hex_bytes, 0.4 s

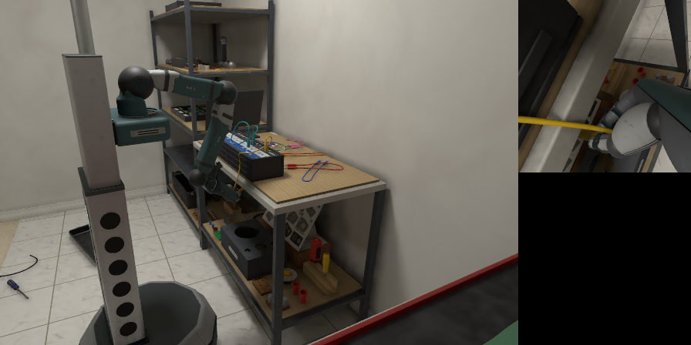R -95 628 1432, 33 31 89, 66 60 -45, 0, tips 15 36 125, 16 56 126, 6 44 72. Base. Camera 1339, 0 35 94, 100 0 0

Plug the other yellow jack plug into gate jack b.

800800800800800800FFF7F97D480C7F58308198008027F3800800800
